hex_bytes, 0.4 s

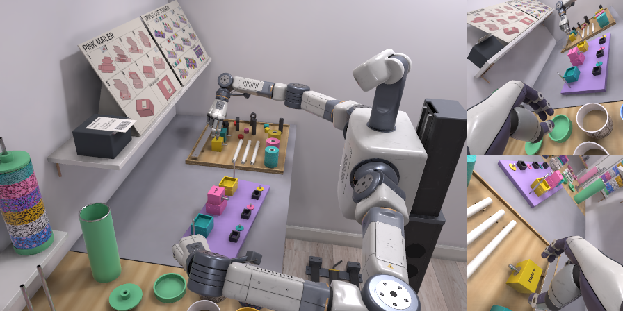R -62 765 1534, -17 98 3, -18 0 -98, 65, tips 15 7 125, 24 87 126, 6 87 125, -10 40 66, -21 39 59. L -79 689 662, -12 94 32, 31 34 -89, 5, tips 15 -37 124, 24 -57 125, 6 -56 126, -10 -40 66, -22 -39 60. Base. Camera 861, 1 50 87, 100 -1 0

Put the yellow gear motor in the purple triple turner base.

83D80690D80080080053B800800800800800800800800800800800800800800800800800800800800800F39800800800800800800800800800800800800800800800800800800
